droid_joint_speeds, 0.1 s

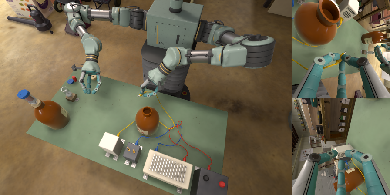R joints 116 74 -118 133 47 -50 -66, 543 -291 215, 86 24 -44, -50 37 -78, 23, tips 0 -20 147, 17 10 146, -17 10 146. L joints 121 25 -112 131 74 -56 -81, 455 -30 204, 49 -48 -73, 56 -46 69, 8, tips 0 9 146, 12 -5 147, -13 -5 146. Torso joints 247. Base. Camera 828 139 850, -47 -20 -86, -34 94 -3

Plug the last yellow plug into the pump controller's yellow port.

[0.00, 0.00, 0.00, 0.00, 0.00, 0.01, 0.00, 0.84, 0.000, 0.000, 0.000, 0.000, 0.000, 0.000, 0.000, 0.000, 0.000, 0.22, 0.45, -0.17, 0.10, 0.21, -0.05, -0.10, 1.00, 0.000, 0.000, 0.000, 0.000, 0.000, 0.000, 0.000, 0.000, 0.000, 0.000, 0.000, 0.000, 0.00]
